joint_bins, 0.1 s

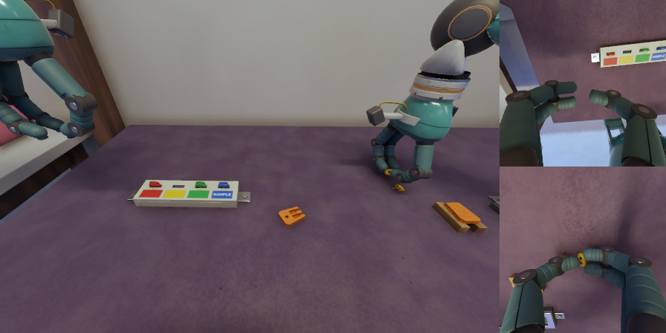R joints 64 59 -61 91 -104 82 -136, 489 -273 13, -1 0 -100, 100 0 -1, 4, tips 0 -12 130, 12 9 129, -12 9 130. L joints 76 71 -64 115 -91 87 -40, 416 240 132, -1 0 -100, -18 -98 0, 16, tips 0 17 130, 12 -16 130, -12 -16 130. Torso joints 475. Base. Head 0 36. Camera 195 0 243, 81 0 -59, 0 -100 0

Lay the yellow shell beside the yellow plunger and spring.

129 127 127 127 128 128 115 0 128 128 128 128 128 128 128 128 128 128 128 128 128 128 128 128 33 128 128 128 128 128 128 128 128 128 128 128 128 128 128 128
